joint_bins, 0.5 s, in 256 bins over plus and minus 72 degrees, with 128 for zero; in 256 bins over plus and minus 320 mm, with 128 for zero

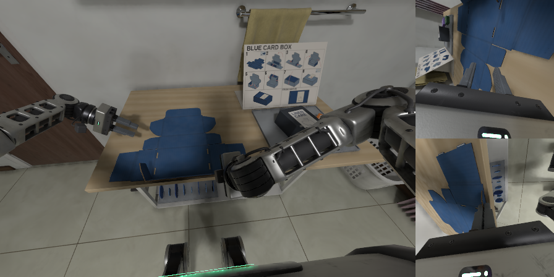R joints 79 33 -113 137 32 -84 19, 332 -82 49, 50 9 -86, -86 -6 -50, 2. L joints 70 42 -85 44 142 -82 -13, 536 247 76, -5 -82 -57, 1 57 -82, 39. Torso joints 362. Base. Head -6 49. Camera 118 -8 472, 66 -6 -75, -10 -100 0

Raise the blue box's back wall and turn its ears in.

144 125 128 117 160 143 82 1 128 128 128 128 128 128 128 91 128 128 128 128 128 128
